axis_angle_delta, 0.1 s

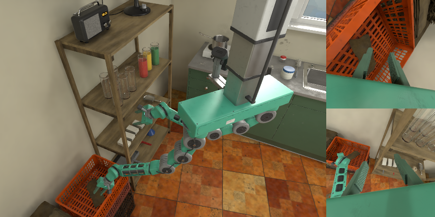R 339 457 1207, 61 51 -61, 79 -44 42, 70. L 230 833 695, -2 66 -75, 25 73 63, 41. Base. Camera -634 695 2218, 67 -29 -69, -41 -91 -1

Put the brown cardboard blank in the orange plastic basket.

right position: 0.0 0.0 0.0
left position: 0.4 -1.0 3.3; gripper: 5.7
base: 0.0 0.0 0.0
